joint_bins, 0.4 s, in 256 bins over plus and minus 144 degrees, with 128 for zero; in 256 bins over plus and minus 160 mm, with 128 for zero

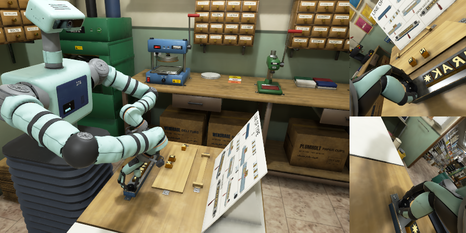R joints 76 36 -83 90 148 -130 -93, 379 -133 36, 0 0 -100, -86 -51 0, 20, tips 13 26 105, 20 58 105, 5 59 105. L joints 50 44 -70 131 69 -133 151, 374 125 36, 0 0 -100, -96 -29 0, 21, tips 13 -24 104, 20 -58 105, 5 -58 105. Torso joints 293. Base. Camera 705 -784 631, -23 89 -40, 97 25 1

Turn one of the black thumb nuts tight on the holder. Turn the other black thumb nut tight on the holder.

124 134 132 127 127 142 139 12 128 131 126 128 126 128 128 126 127 129 139 125 131 112 161 92 16 129 119 124 128 133 127 128 132 127 128 128 128 128
